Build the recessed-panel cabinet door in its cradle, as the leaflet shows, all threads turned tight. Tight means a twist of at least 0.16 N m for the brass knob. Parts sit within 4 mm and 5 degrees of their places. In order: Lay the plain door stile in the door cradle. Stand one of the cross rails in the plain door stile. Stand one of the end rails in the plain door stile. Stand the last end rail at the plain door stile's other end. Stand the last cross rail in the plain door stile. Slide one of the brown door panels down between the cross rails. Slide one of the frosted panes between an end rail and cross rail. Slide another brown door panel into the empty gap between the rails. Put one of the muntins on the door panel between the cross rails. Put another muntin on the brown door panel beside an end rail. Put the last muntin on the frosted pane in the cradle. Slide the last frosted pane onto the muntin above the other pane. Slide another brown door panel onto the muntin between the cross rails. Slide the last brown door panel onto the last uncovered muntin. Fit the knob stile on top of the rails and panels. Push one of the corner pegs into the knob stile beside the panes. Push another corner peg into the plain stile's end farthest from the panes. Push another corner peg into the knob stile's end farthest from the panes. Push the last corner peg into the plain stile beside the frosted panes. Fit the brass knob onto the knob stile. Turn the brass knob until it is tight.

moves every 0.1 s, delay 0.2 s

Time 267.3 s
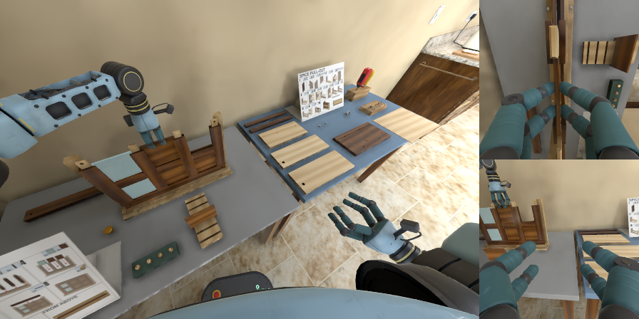C550 R575610300442510581581507558060t519462631i519538631m481538631r481462631e615533279 L427598353498600501546501411001t519506631i519489631m481491630r481508631e400541281

L499501499
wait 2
Lt500495498i500507497m500509496r500492497
Lt500501500i500499500m500501500r500501500
Lt500502500i500498500m500498500r500502500
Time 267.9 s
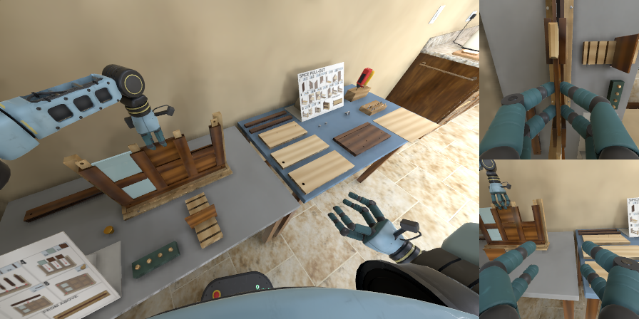C550 R575610300442509581581507558060t519462631i519538631m481538631r481462631e615533279 L427600353499600501546502411002t519506631i519488631m481490631r481508631e399541281

Lt500504500i500496500m500496500r500504500
Lt500512500i500490500m500489500r500510500
Lt500518500i500484500m500483500r500516500
Lt500514500i500490500m500488500
Lm500494500r500508500
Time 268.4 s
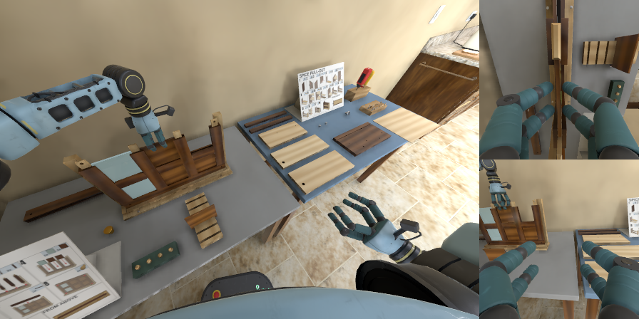C550 R575610300442510581581507558060t519462631i519538631m481538631r481462631e615533279 L427600353498600501546501411016t519515631i519482631m481483631r481515631e399542281

hold
hold
L500498499
L500494499
L500485498
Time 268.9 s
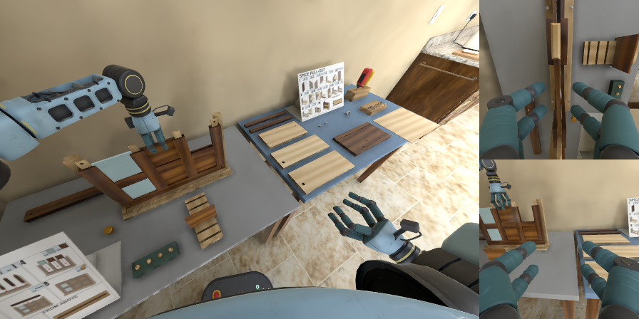C550 R575610300442510581581507558060t519462631i519538631m481538631r481462631e615533279 L427600353498600501546502411035t519526631i519474631m481475631r481525631e399541281

L500475495
L504470489499500500500
L509471480498500501500
L517481470
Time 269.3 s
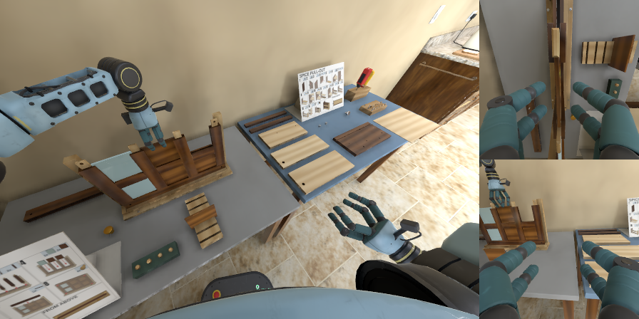C550 R575610300442510581581507558060t519462631i519538631m481538631r481462631e615533279 L427594352498600501546502411035t519526631i519474631m481475631r481525631e399540281

L524497461498500501500e489493489
L531517455498499501500
L535534454
L537545454498499500500
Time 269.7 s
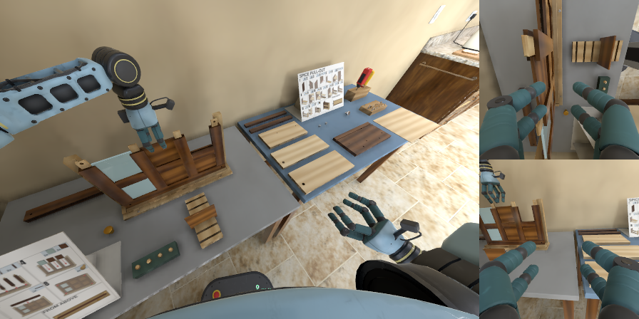C550 R575610300442509581581507558060t519462631i519538631m481538631r481462631e615533279 L433589343497600500546501411035t519526631i519474631m481475631r481525631e396537277

L538551456499499499500
L538553456
L538554455500499498500e502517505
L536553456501499497500e504516506
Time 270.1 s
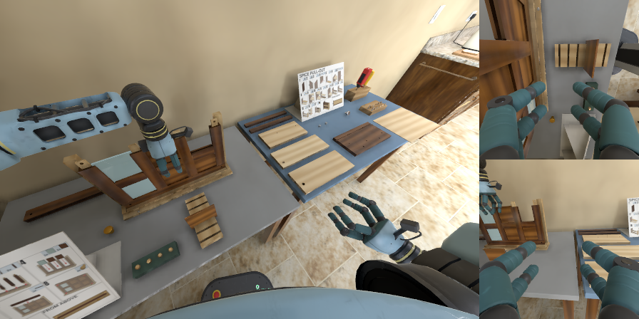C550 R575610300442510581581507558060t519462631i519538631m481538631r481462631e615533279 L446604328496600499547501412035t519526631i519474631m481475631r481525631e393540276

L532551459
L526547466501500497500
L518541474
L512532483
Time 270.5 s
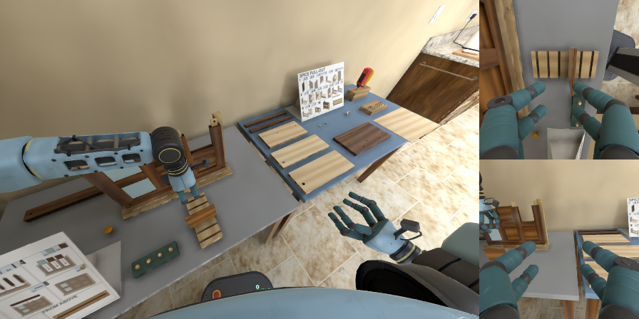C550 R575610300442510581581507558060t519462631i519538631m481538631r481462631e615533279 L458622314498600500548501412035t519526631i519474631m481475631r481525631e395545278

L505523490
L502514496
hold
L499502499
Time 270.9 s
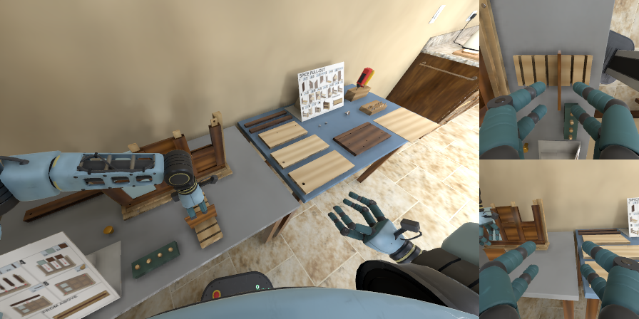C550 R575610300442510581581507558060t519462631i519538631m481538631r481462631e615533279 L462632309499600500548500412035t519526631i519474631m481475631r481525631e397551280

hold
hold
L499502499t500495500i500505500m500505500r500495500
L499506499500499499500
L499511499t500495500m500505500r500495500
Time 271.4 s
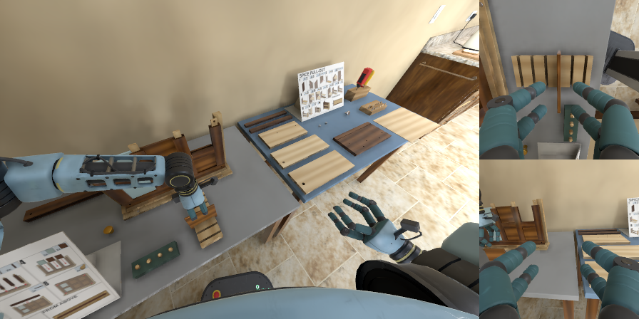C550 R575610300442510581581507558060t519462631i519538631m481538631r481462631e615533279 L462634309499600500548500412035t519526631i519474631m481475631r481525631e397552280

L499515499t500495500i500505500m500505500r500495500
L500519499t500495500i500504500m500505500r500495500
L500520499t500495500i500504500m500505500r500495500
L499519499t500495500i500504500m500505500r500495500
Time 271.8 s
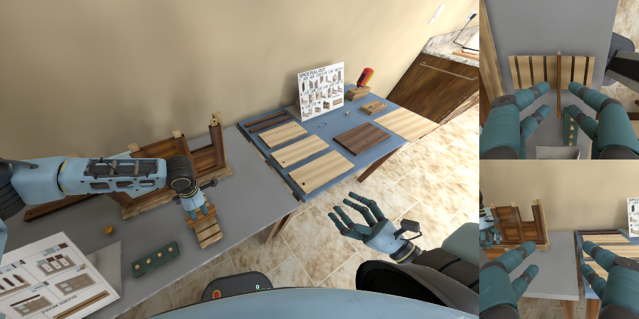C550 R575610300442510581581507558060t519462631i519538631m481538631r481462631e615533279 L462638309500600500548500412022t519519631i519480631m481481631r481519631e397554280

L499515499t500495500i500504500m500505500r500495500
L499511499t500495500i500504500m500505500r500495500
L499507499t500495500i500504500m500505500r500495500
L500504499t500495500i500504500m500505500r500495500e501499501
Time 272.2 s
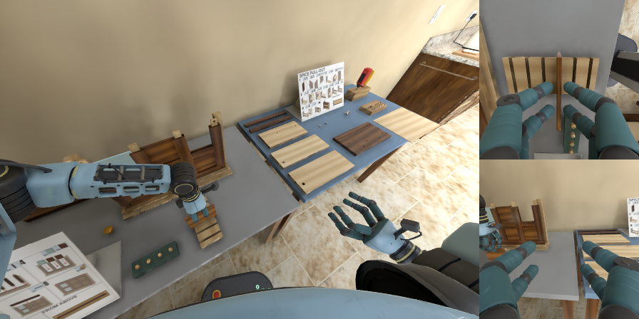C550 R575610300442510581581507558060t519462631i519538631m481538631r481462631e615533279 L462644309500600499548499412012t519513631i519485631m481486631r481513631e398557281

Lt500495500i500504500m500505500r500495500
Lt500501500i500504500m500500499r500494500
Lt500499499i500501500m500503499r500498499
L499499499t500489494i500516492m500518491r500483491
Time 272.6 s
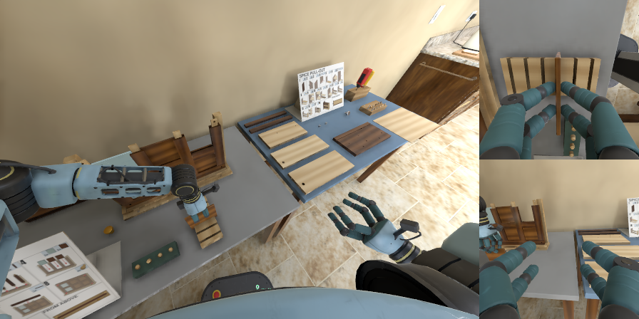C550 R575610300442509581581507558060t519462631i519538631m481538631r481462631e615533279 L462646309500600500548500412004t519508632i519488631m481489632r481509632e399558281

L499497499t500478488i500529482m500532480r500470480
L499493499t500474483i500537472m500539470r500462470
L499487499t500475484i500536473m500538471r500463471
L499477499
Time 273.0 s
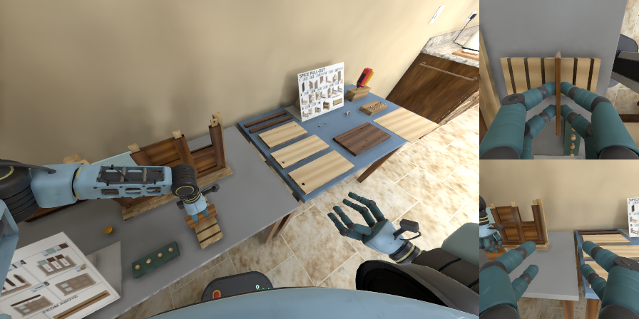C550 R575610300442510581581507558060t519462631i519538631m481538631r481462631e615533279 L462645309500600500548500412000t519506630i519490630m481491631r481507631e399558281

L499466499t500476485
L499453499
L498444500e491472493
L493437502500499500500e490469490
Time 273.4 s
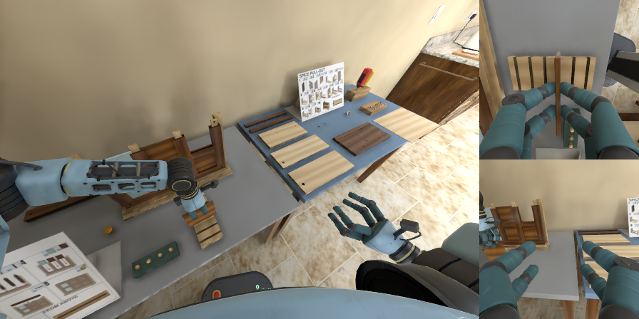C550 R575610300442509581581507558060t519462631i519538631m481538631r481462631e615533279 L462637309500600500548500412000t519506630i519490630m481491631r481507631e397555280

L487434505500498500500e487470486
L477436510500497500500e484473481
L467439514499496500500
L458444519499494500500
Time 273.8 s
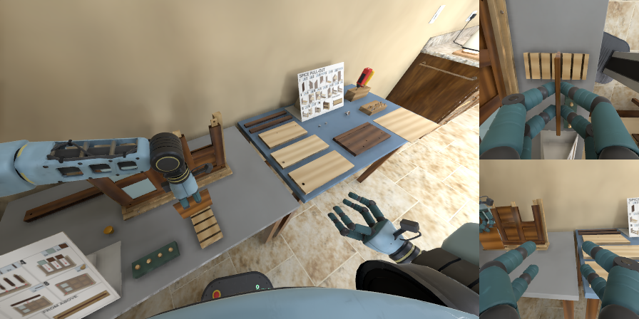C550 R575610300442509581581507558060t519462631i519538631m481538631r481462631e615533279 L460616310501600501549500413000t519506630i519490630m481491631r481507631e393545277

L451447521499493500500
L448448522500492500500
L446448522500491500500
L446448520500490500500
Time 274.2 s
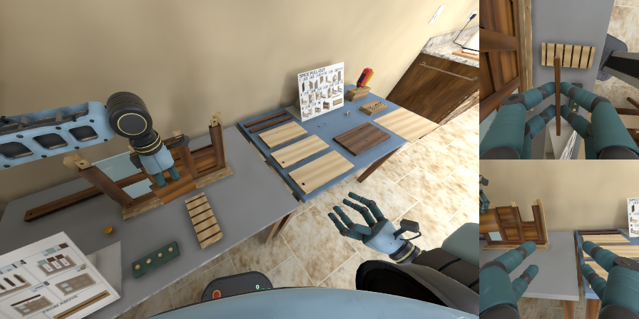C550 R575610300442509581581507558060t519462631i519538631m481538631r481462631e615533279 L446597317501600500555499417000t519506630i519490630m481491631r481507631e387539269

L447449519500490500500
L451453516500491500500e498487491
L457459512500492500500
L467468509500493500500
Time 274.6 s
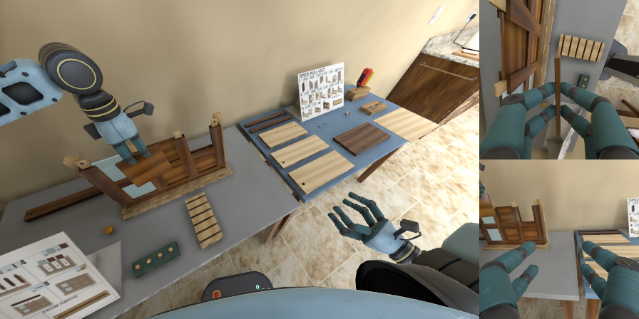C550 R575610300442509581581507558060t519462631i519538631m481538631r481462631e615533279 L428579324502600500564499423000t519506630i519490630m481491631r481507631e384536262

L477477506501495500500
L487487503
hold
L498498499
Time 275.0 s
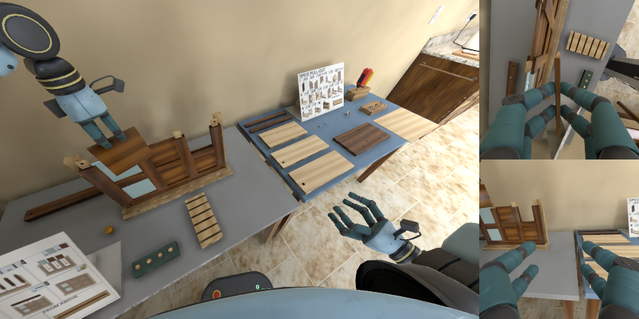C550 R575610300442509581581507558060t519462631i519538631m481538631r481462631e615533279 L418569327503600500569498428000t519506630i519490630m481491631r481507631e384532260

hold
hold
B501499496
B502496484
Lt500477486i500536473 B503493467
